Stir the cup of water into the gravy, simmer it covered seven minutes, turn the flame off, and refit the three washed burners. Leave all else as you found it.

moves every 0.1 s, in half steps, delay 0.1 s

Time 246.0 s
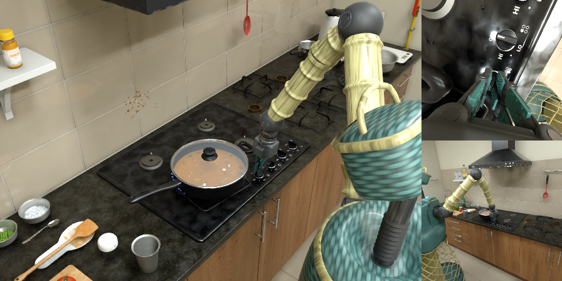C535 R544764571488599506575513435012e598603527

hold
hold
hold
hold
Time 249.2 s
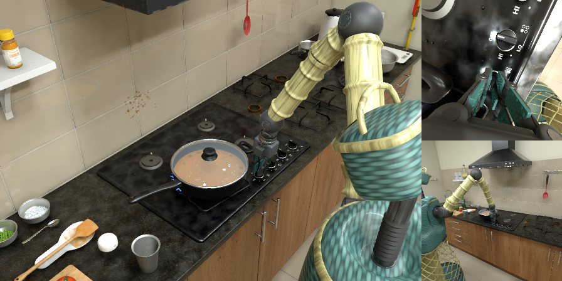C535 R544764571488599506575513435012e597603527

hold
hold
hold
hold
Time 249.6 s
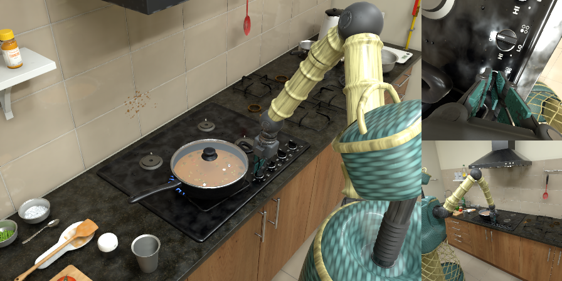C535 R544764571488599506575513435012e598603527

hold
hold
hold
hold
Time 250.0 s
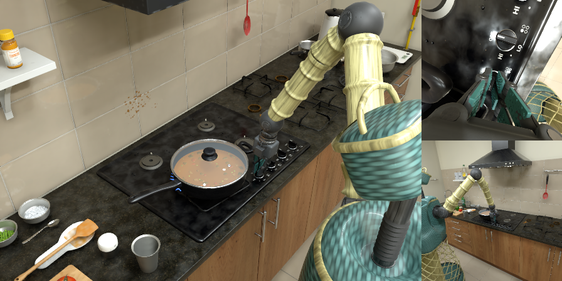C535 R544764571488599506575513435012e598603527

hold
hold
hold
hold
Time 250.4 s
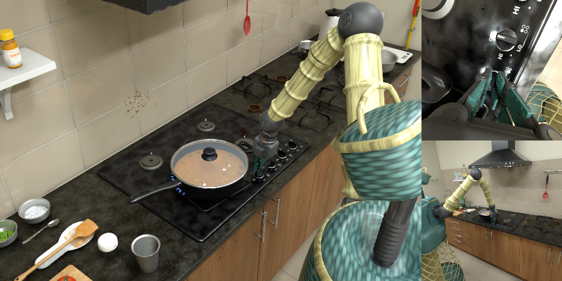C535 R544764571488599506575513435012e597603527

hold
hold
hold
hold
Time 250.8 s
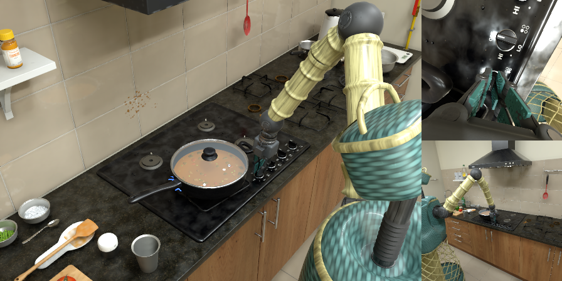C535 R544764571488599506575513435012e598603527

hold
hold
hold
hold
